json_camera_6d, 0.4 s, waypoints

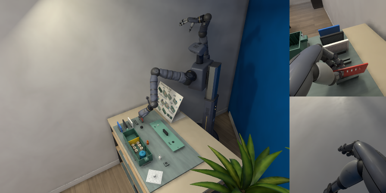R 399 -679 1733, -51 46 73, -85 -41 -33, 96, tips 15 -12 123, 21 106 124, 4 106 125, -13 107 122, -28 104 102. L -36 195 1796, -14 51 85, 88 -32 34, 0, tips 14 -39 124, 27 -50 124, 3 -53 125, -10 -42 56, -22 -41 51. Base. Camera 1219, -10 -84 -53
{"right": {"position": [0.399, -0.679, 1.733], "rotation": [-0.146, 0.785, -0.602, -0.850, -0.411, -0.329], "gripper": 0.096, "thumb": [0.015, -0.012, 0.123], "index": [0.021, 0.106, 0.124], "middle": [0.004, 0.106, 0.125], "ring": [-0.013, 0.107, 0.122], "little": [-0.028, 0.104, 0.102]}, "left": {"position": [-0.036, 0.195, 1.796], "rotation": [-0.449, -0.798, 0.402, 0.882, -0.325, 0.340], "gripper": 0.000, "thumb": [0.014, -0.039, 0.124], "index": [0.027, -0.050, 0.124], "middle": [0.003, -0.053, 0.125], "ring": [-0.010, -0.042, 0.056], "little": [-0.022, -0.041, 0.051]}, "base": [0.000, 0.000, 0.000]}

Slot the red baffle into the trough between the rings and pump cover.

{"right": {"position": [0.399, -0.679, 1.733], "rotation": [-0.146, 0.785, -0.602, -0.850, -0.411, -0.329], "gripper": 0.096, "thumb": [0.015, -0.012, 0.123], "index": [0.021, 0.106, 0.124], "middle": [0.004, 0.106, 0.125], "ring": [-0.013, 0.107, 0.122], "little": [-0.028, 0.104, 0.102]}, "left": {"position": [-0.037, 0.179, 1.772], "rotation": [-0.479, -0.799, 0.363, 0.862, -0.350, 0.368], "gripper": 0.000, "thumb": [0.018, -0.066, 0.112], "index": [0.020, -0.038, 0.119], "middle": [0.005, -0.040, 0.118], "ring": [-0.010, -0.043, 0.056], "little": [-0.021, -0.041, 0.051]}, "base": [0.000, 0.000, 0.000]}
